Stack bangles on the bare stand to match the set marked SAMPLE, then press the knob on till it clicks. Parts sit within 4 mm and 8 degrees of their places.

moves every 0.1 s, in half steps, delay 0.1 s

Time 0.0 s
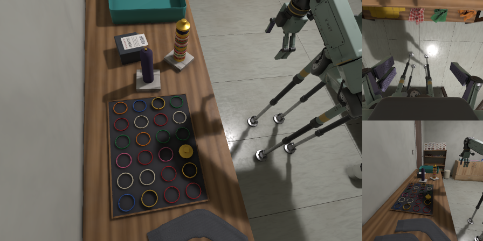C565 R601639398500600500481500598120e643614327

hold
B504501500
B515505500
B530509500
B542513501
B550516501
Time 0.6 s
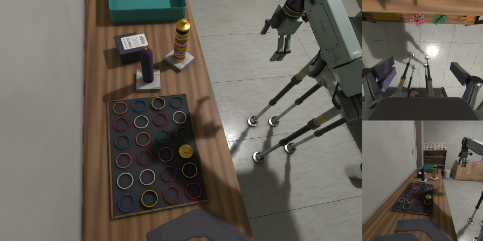C565 R593638394500600500481500598120e637614324

B553517501
B552517500
B547515500
B536511500
B523507501
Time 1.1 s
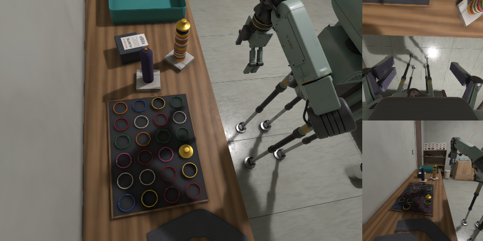C565 R567639379500600500481500598120e611614309

hold
hold
hold
hold
hold
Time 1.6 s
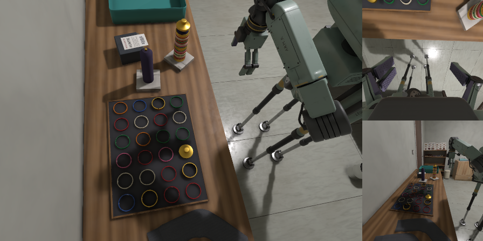C565 R564638378500600500481500598120e606614307

hold
hold
R493512483500500500460
R485526462499498503460
R477538440496494509460
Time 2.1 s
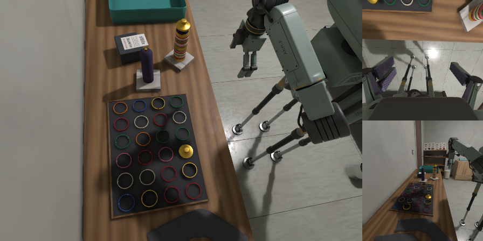C565 R563640375500600500480500598118e606615306

R471548422493488516460
R469554414490486519460e551544459
R467556411490484522500e572526465
R469554414488482523500e581510476
R469554414486482524500e570520478
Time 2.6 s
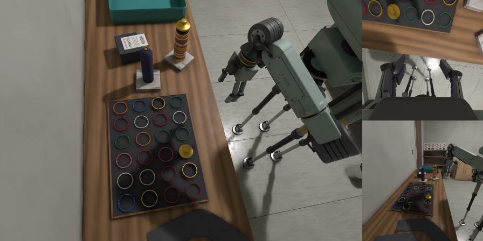C565 R554654353484598492468503595076e618626296

R468556412485484522500e555532480
R467556411483484523500
R467556411483482523500
R469554414484484521500
R469558414482484522500
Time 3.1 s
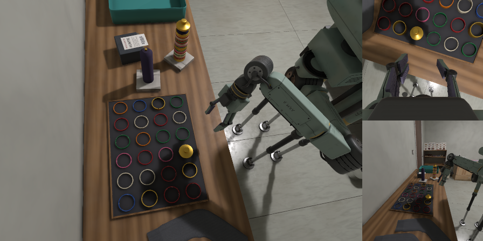C565 R545670329467591475453507588068e633634290

R467558415482484522500
R467554415481484520500
R467552415482486517500
R468544417485488513500
R471532425490492510500
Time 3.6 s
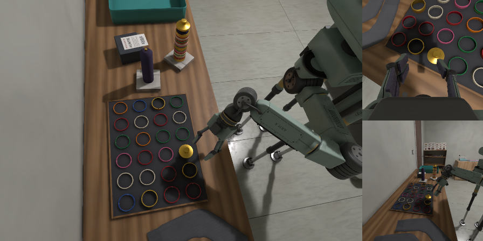C565 R536685306457579457440510579068e640643287

R478518446
R486508464
R492502482e499510498
R497500490
hold
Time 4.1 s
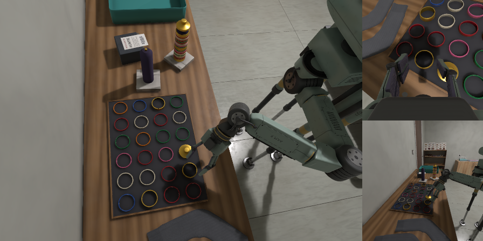C565 R531689295455576454438511577068e641647287

hold
hold
hold
R490508494
R480516486
R477528483
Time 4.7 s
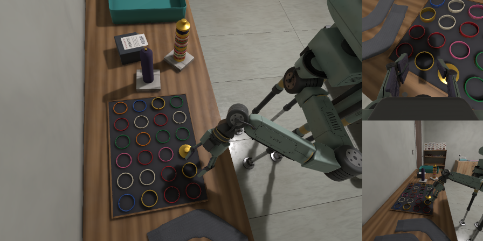C565 R530690294455576453438511577068e641648287

R478534485
R486532492
R495524496
R500516500
R501510502
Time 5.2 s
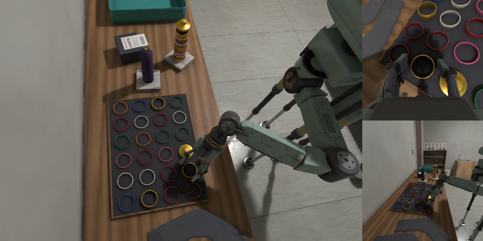C565 R526698291455576453438511577068e637652286

hold
hold
R500500500500500500489
hold
hold
hold
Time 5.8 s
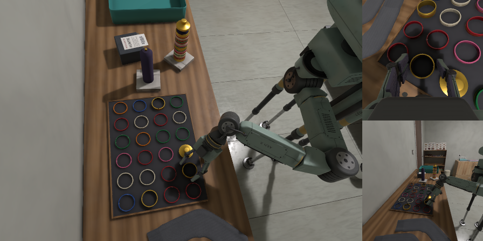C565 R526698291455576453438511577063e637652286

hold
hold
R500480500500500500496
R497456506
R487436526500502500500e480470505
R478428550500504500500e463466508
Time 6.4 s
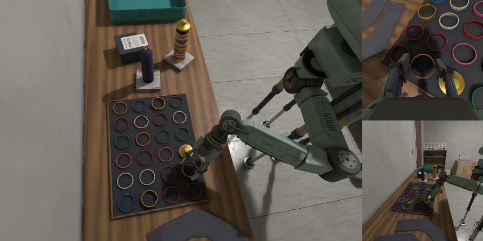C565 R525694292455576453438511577059e637649286

R470432568500512500500e455466510
R464442578500518500500
R461448585501522502500
R461454585501524502500
R459456586501526502500
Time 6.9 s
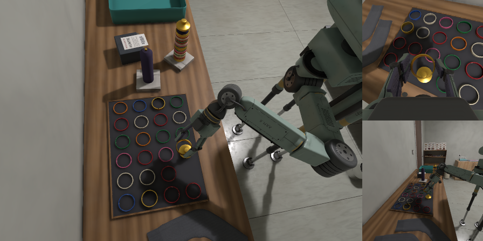C565 R517676311449576459448510585059e625641289

R460456590503526501500
R460456587503526501500e448484518
R460456587501526502500e446490519
R460456587502526503500
R460456587502524503500
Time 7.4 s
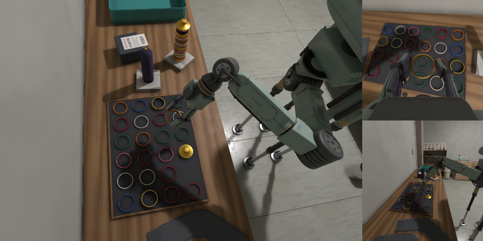C565 R507664335441576474470509595059e611635294

R459454588503526501500
R460456587503526501500
R460456587501526502500
R460456587501524502500
R460456590503526501500
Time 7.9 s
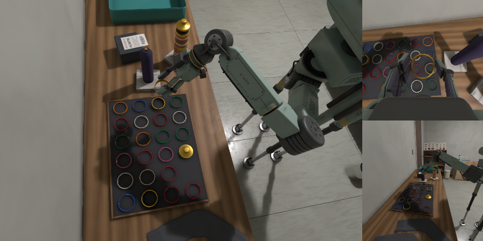C565 R496652359436576490493507600059e596630303

R460458587504524502500e443494542
R460462587502520503500
R460468587501516502500e438500556
R463480581500510500500e434514558
R467494572e446510554
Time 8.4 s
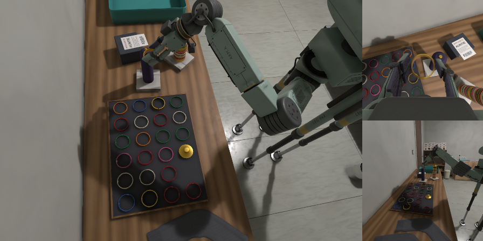C565 R485641384435576505514506599059e580627317

R479506547
R491512524
R497512506
R498510501
hold
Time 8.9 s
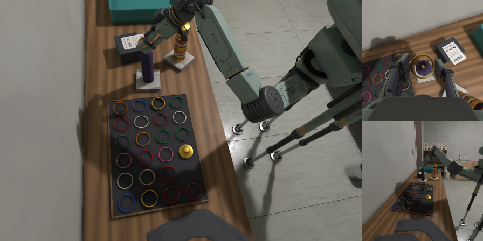C565 R480642396435576506515506599059e572629326

hold
hold
hold
R500522500
R499542498
R497552499501500502500
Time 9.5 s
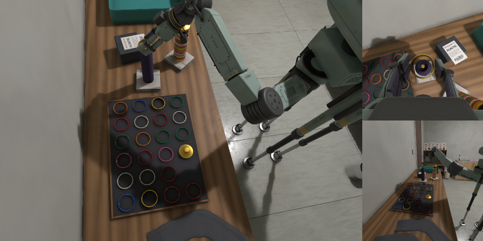C565 R480646396435576506515506599059e572630325

R498552501
R499566498
R499578498
R500586500e497546483
R501586502e496548486
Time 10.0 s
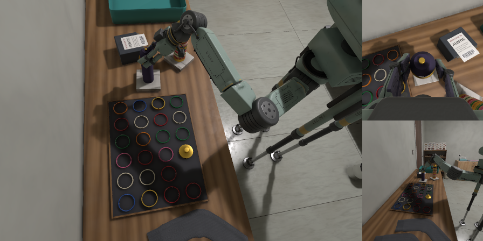C565 R480664395434575506515505599059e572637321

R500584500e499544487
R502586499e500542488
R502584499e499540491
R500576500e499538494
R500554500e500526496
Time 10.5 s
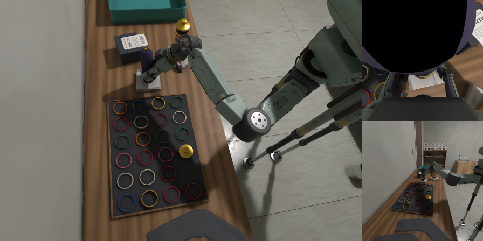C565 R480687395434575506515505599059e571650318

R500536500e499518498
R500518500e501512497
R500510500500500500510
R500504500500500500509
hold
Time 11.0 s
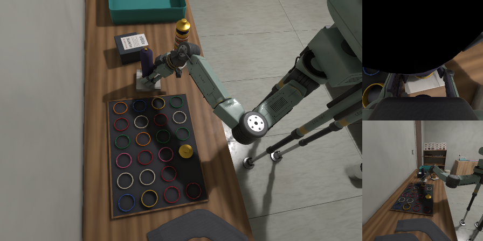C565 R480694395434575506515505599061e571655317

hold
hold
hold
hold
R521492497
R542482492
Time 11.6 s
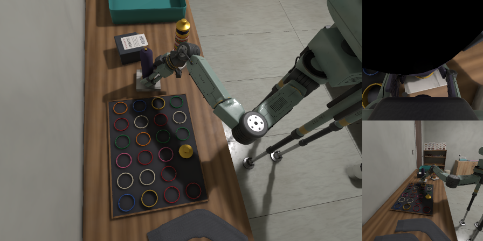C565 R480695395434575506516505599068e571655317

R554472485
R557472474
R543480443499492498500
R522488414499482498500e547494461
R505492396499472498500e543498466
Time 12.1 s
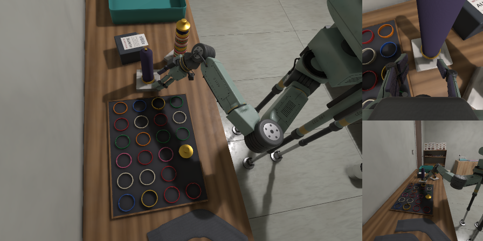C565 R493689385434575503511506599068e580651309

R495498395497466499500e533494477
R492500389496462498500e527492482
R494500393496464498500
R491500392497464499500
R492500394497464499500
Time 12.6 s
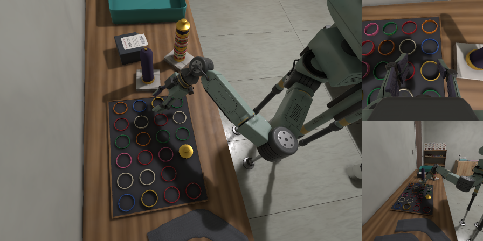C565 R491688356438576481479508598068e590649301

R491500392496462498500
R491500392496462498500e507498496
R492500394497464499500
R492500394499464498500
R493498403499472498500
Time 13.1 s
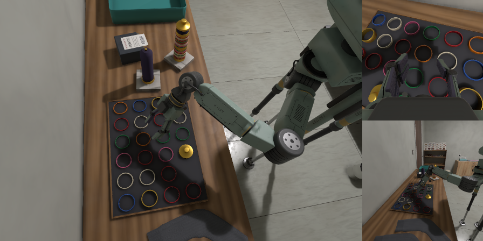C565 R489688326449576460447510584068e594648299

R493500412497482499500
R496500437497490499500
R498500464
R499500482e502510496
R498500489e501512497
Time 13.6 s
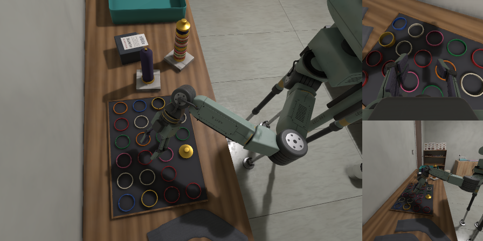C565 R487688308456576453437511577068e595647298

Re502502499
hold
hold
hold
R491508492
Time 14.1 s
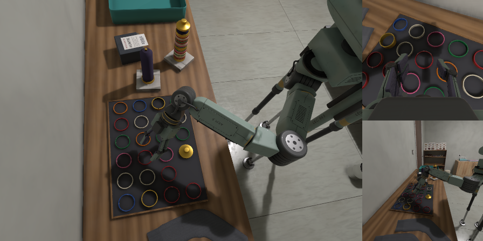C565 R487688308456576453437511577068e596648298

R481518483
R476532482
R477538483
R486536487
R495526496
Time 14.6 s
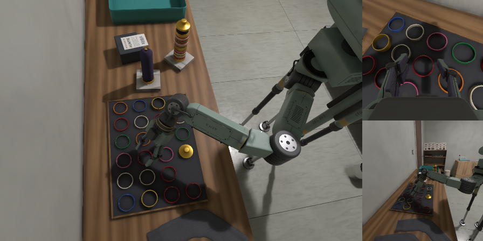C565 R482695304456576453437512577068e593651299

R500516500
R500510500
hold
hold
R500500500500500500489
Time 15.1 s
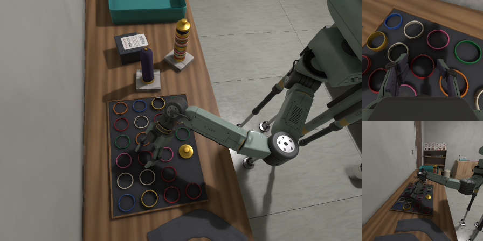C565 R481698303456576453437511577068e593653299

hold
hold
hold
R498502501501500502497
hold
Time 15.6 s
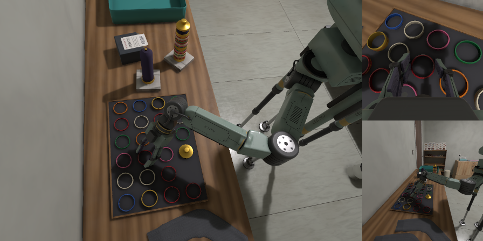C565 R482698303456576453437511577058e593653299

hold
R499480503
R500454507500502500500
R498430529500504500500
R499420554500508500500e491464512
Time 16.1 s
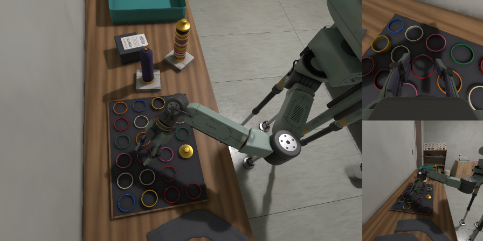C565 R481692305455576453438511578058e593651299

R499424574503516501500e493468511
R498432584503524501500e494472510
R497438587501530502500e494474510
R496442593501532502500e493476511
R496446593501530502500e487478514
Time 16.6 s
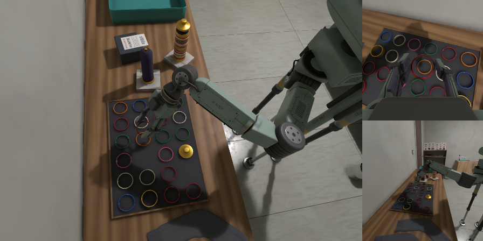C565 R481672327445576464455509589058e591642302

R497446594503530501500e484482516
R498446593503530501500
R496444597503532501500
R495444595503532501500
R497444594503532501500
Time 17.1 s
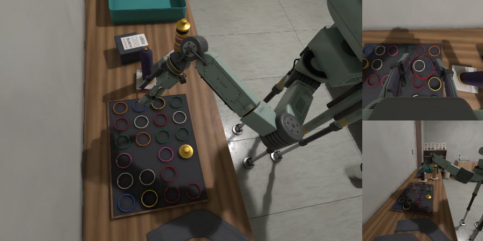C565 R481657353437576483483507598058e587636307

R498446593501530502500
R498446596501530502500e468488532
R496448597503528501500
R496458597503524501500
R497470594503516501500
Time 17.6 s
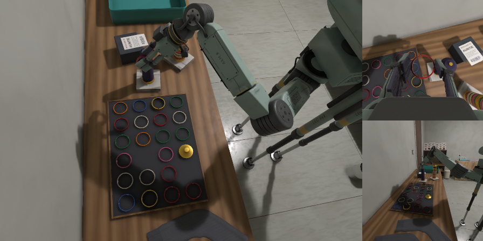C565 R480642379435576502510506599058e579631316

R497488583
R497504555500502500500
R498514529
R501514509
R501510502
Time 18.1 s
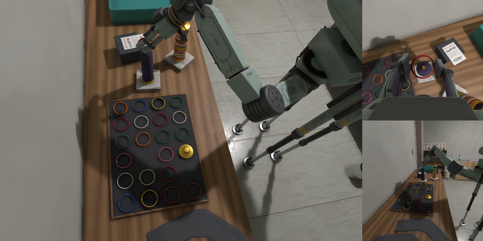C565 R480641396435576506515505599058e572628326

hold
hold
hold
R500520500
R500540500
R497548499
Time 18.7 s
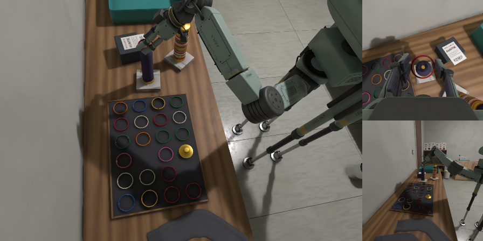C565 R480644396435576506516505599058e572629325

R500552500
R502562499e498536485
R500574500
R498580501
R500580500
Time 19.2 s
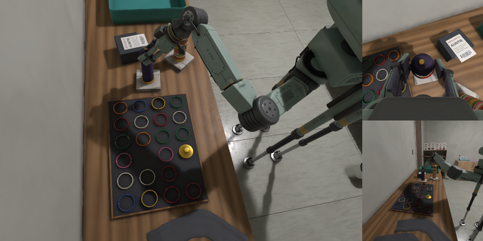C565 R480660395435576506515505599058e572637321

R502584499
R500582500
R500578500
R500568500e498542492
R500550500e499534494
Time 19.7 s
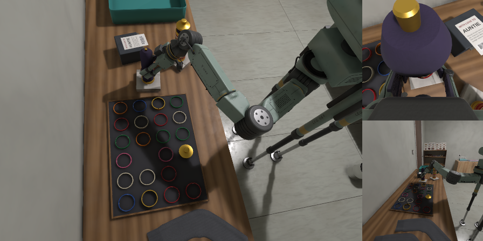C565 R480683395435576506515505599058e572647318

R500532500
R500516500
R500510500500500500510
hold
hold
